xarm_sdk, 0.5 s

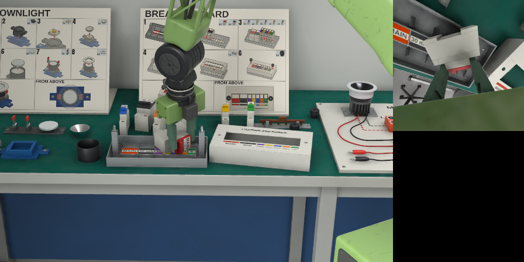R 867 141 30, 14 -8 -99, 19 -97 11, 44. Base. Camera -426 755 744, 81 -41 -43, -45 -89 0
arm.set_servo_cartesian([866.8, 141.0, 30.2, 173.8, -7.2, 12.1])
arm.set_gripper_position(361)
base.move(0.0, 0.0, 0.0)

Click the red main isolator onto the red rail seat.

arm.set_servo_cartesian([865.5, 136.5, 83.5, 171.9, -6.3, 15.5])
arm.set_gripper_position(266)
base.move(-0.1, -0.1, 0.0)
